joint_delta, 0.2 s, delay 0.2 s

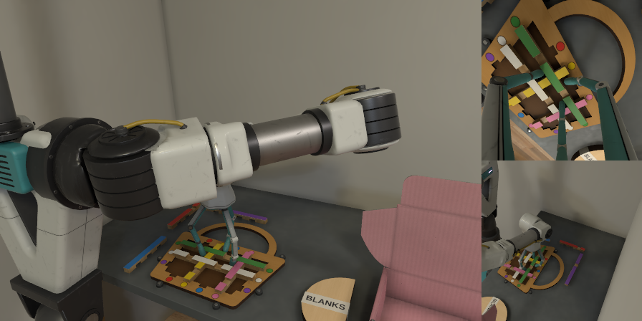R joints 98 47 -111 123 -97 73 -40, 368 -125 18, 1 1 -100, 46 -89 0, 62, tips 0 -50 200, 11 6 199, -43 26 200. Torso joints 358. Camera -295 -553 583, 82 44 -37, 46 -89 -5

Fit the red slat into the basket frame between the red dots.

R512503508511509507498499t500501500i501500500m500500500
